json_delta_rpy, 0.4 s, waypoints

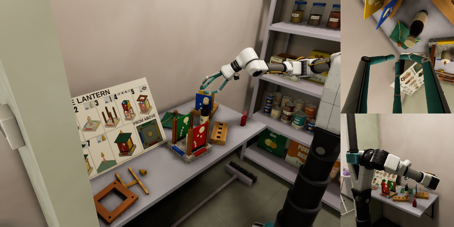R 644 -1 243, 62 37 -69, -57 82 -7, 17, tips 0 -15 199, 13 7 200, -13 8 200. Base. Camera -150 968 808, 64 -58 -50, -67 -74 1

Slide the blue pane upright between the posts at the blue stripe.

{"arm": {"position": {"x": 53.4, "y": -91.3, "z": -40.5}, "rotation": {"roll": 2.6, "pitch": -2.5, "yaw": -13.7}, "thumb": {"thumb_x": 0.0, "thumb_y": -0.2, "thumb_z": 0.1}, "index": {"index_x": 0.2, "index_y": 0.2, "index_z": 0.1}, "middle": {"middle_x": -0.3, "middle_y": 0.2, "middle_z": 0.1}}, "base": {"forward": 0.0, "left": -0.2, "turn_left": 0.0}}
